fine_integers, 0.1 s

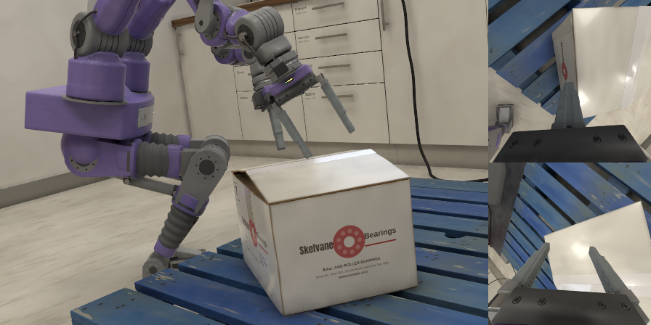R 446 -642 467, 42 -15 -90, -88 18 -44, 80. L 367 -333 417, 9 -36 -93, 21 -90 37, 0. Camera 337 -1705 641, -4 98 -18, 99 2 -13
44650,-64150,46660,-17833,22206,-5653,8000,36679,-33257,41742,27429,3222,652,0

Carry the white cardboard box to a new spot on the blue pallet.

44687,-68671,45237,-20145,20467,-4663,8000,36802,-33314,41768,27429,3221,652,23
